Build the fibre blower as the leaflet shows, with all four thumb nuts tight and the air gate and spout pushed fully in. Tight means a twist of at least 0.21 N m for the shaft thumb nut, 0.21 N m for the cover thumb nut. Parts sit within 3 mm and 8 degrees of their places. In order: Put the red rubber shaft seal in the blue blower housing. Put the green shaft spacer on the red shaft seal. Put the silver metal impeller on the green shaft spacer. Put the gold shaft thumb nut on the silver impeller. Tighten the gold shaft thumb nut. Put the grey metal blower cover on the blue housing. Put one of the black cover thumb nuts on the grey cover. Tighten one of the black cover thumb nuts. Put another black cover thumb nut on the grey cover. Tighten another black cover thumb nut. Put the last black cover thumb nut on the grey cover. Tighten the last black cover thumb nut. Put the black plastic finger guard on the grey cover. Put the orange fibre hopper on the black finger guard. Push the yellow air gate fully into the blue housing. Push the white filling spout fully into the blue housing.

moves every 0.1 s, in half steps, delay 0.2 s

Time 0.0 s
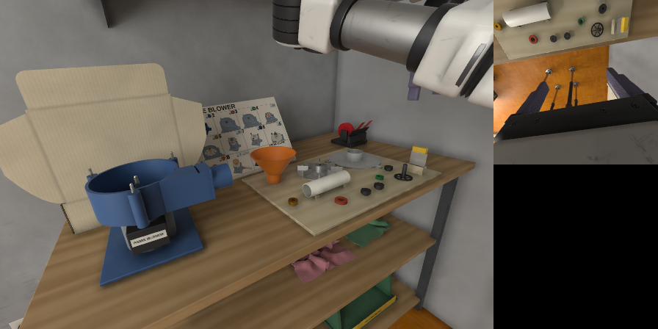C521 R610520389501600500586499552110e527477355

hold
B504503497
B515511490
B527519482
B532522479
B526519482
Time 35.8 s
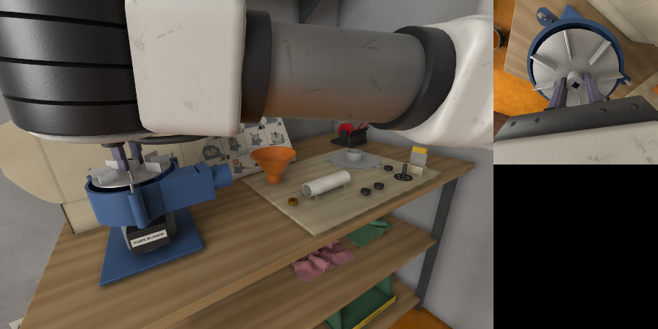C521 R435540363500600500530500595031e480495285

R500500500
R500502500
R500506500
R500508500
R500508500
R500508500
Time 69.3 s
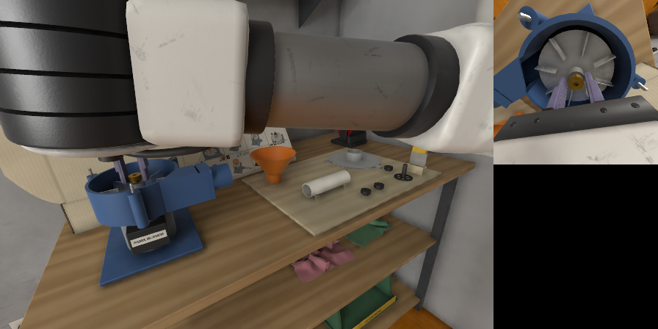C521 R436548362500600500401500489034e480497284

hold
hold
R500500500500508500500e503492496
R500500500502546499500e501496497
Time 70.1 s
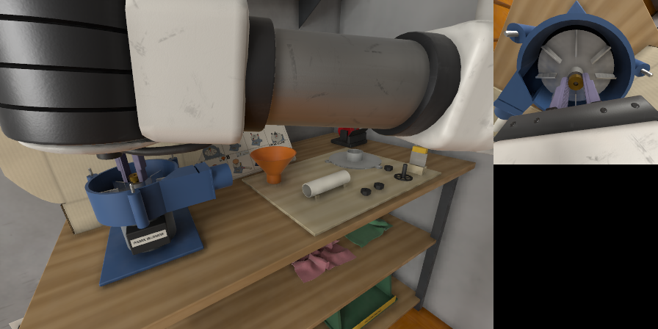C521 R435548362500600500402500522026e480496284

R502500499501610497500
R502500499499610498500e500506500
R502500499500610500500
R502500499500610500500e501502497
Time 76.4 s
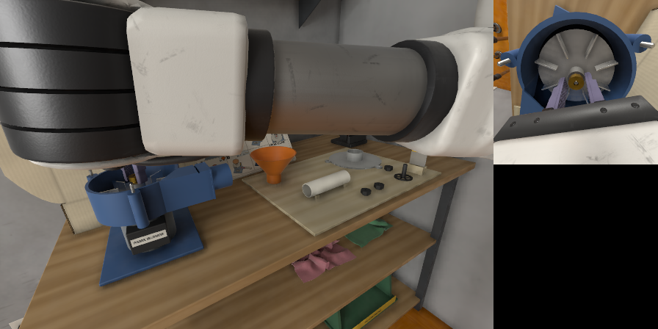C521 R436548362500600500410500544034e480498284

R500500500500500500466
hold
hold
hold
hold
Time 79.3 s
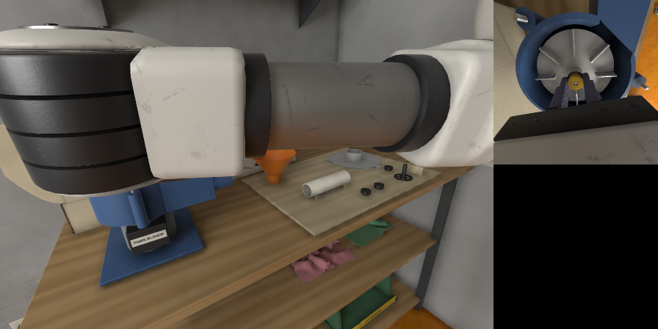C521 R436548363500600500549500413026e479502284

R501500497500604500500e501500497
R501500497500580500500
R499500498500540500500
R499500498499514498500
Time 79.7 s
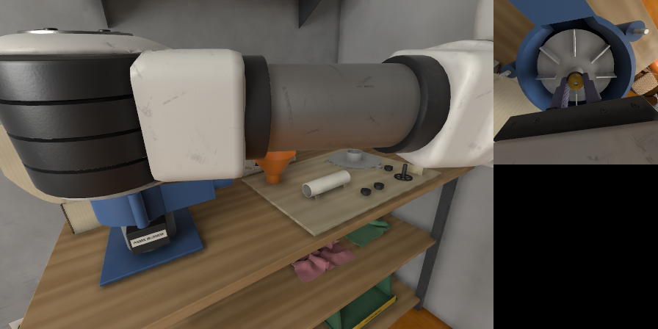C521 R436548363500600500477500403026e479503284

hold
hold
R500500500500502500514
hold
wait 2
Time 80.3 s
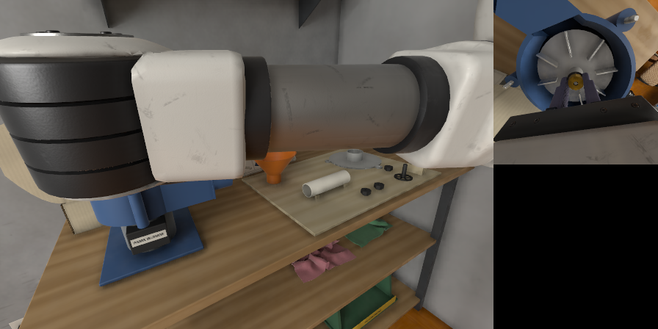C521 R436548363500600500468500405026e479503284

hold
hold
R500500500
hold
hold
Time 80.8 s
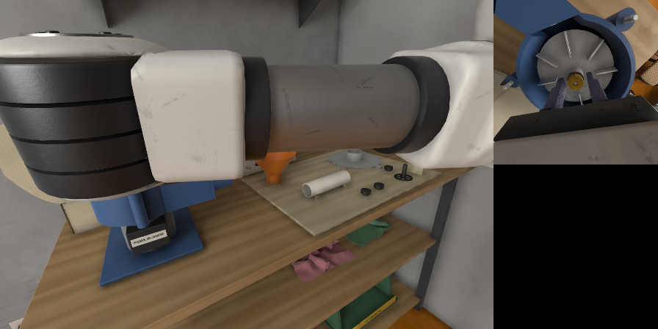C521 R436548363500600500467500406040e479503284

R500488500
R500470500500500500540
R506444503
R516426510500502500500e502458512
R543430525e506446511
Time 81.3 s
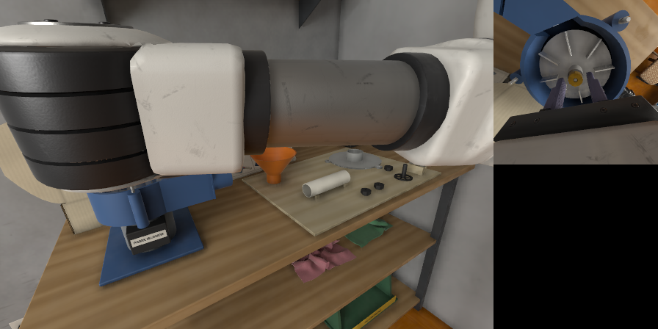C521 R436544363500600500467500406040e479502285

R568450539500502500500e509442509
R584476548e505466513
R590496555500502500500e500490518
R591512556e498500526
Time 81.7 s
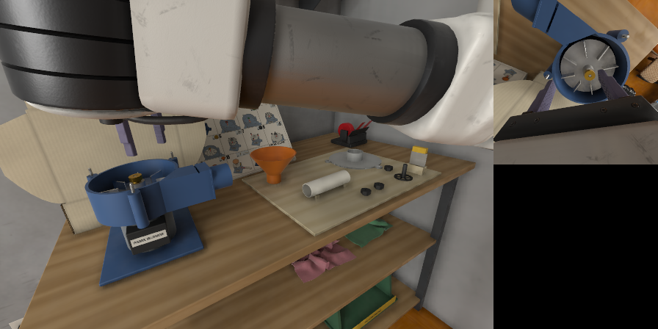C521 R447531369500600500465500406080e480491287

R591520554500502500500e497504529
R590524552e497504533
R589524553500502500500e497506538
R590526555e498506548
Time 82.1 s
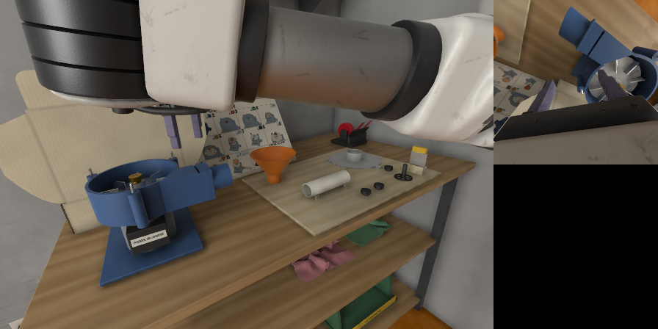C521 R467534381499600500464500407080e480490292

R590526555499502498500e500506552
R590526552e502506555
R590524552500502500500e504506559
R590524555502502499500e507508564
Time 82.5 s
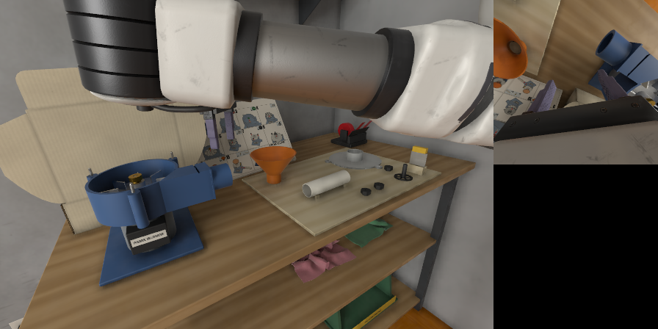C521 R486539393500600499463499407080e480491302

R590526555502504499500e510506567
R589526553e514506570
R591524554500502500500e518506574
R591524554e522510577
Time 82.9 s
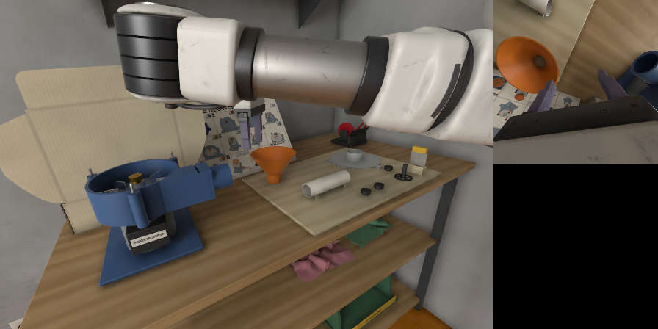C521 R506545404500600500461500408080e481492315

R589524553500502500500e527510576
R589524553e531510576
R590526555502502499500e536512578
R590526555e544508579
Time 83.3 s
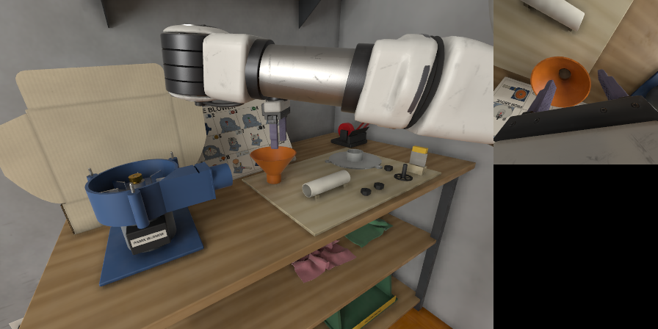C521 R526550416500600499460499408080e486494332

R589524553500502500500e544524576
R589524553e548532574
R590526555502502499500e557520574
R590526555
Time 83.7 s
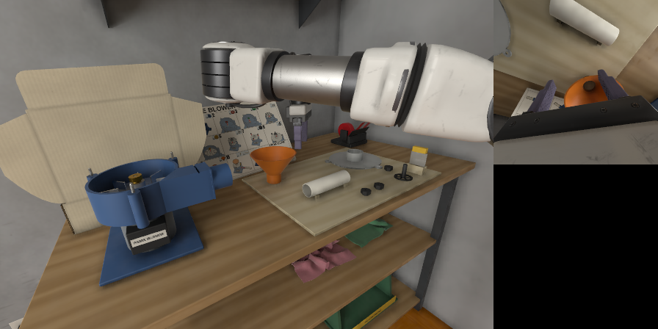C521 R545555427500600499459499409080e495497349

R591522554502502499500
R590524552500502500500e572516564
R589526553501502502500e576514559
R590526555503502501500e581512555
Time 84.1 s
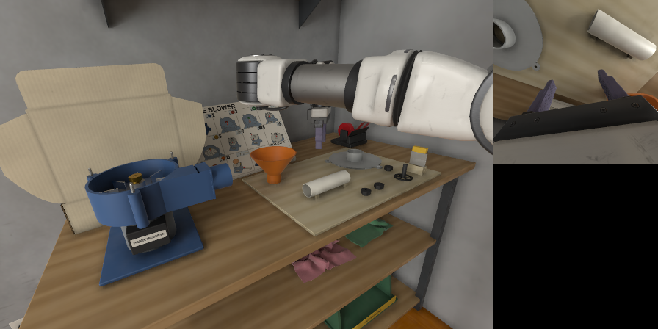C521 R565561439501600499458500409080e509502365

R591526554502502499500e589512553
R591524554500502500500
R589524553
R583522551502502499500
